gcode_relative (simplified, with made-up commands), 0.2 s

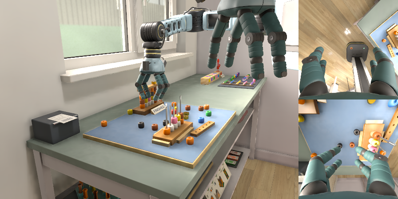R 498 -247 138, 6 7 -100, -70 71 1, 34, tips 19 -25 131, 19 25 131, -19 24 131, -19 -25 131. L 446 185 289, 0 0 -100, 0 -100 0, 112, tips 19 66 131, 19 -66 131, -19 -66 131, -19 66 131. Base. Camera 684 526 337, -21 -94 -26, -97 23 -4

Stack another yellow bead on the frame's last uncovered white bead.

T1 G91 G1 X18.2 Y-41.4 Z-18.4 A-0.8 B1.1 C0.1 S34.2
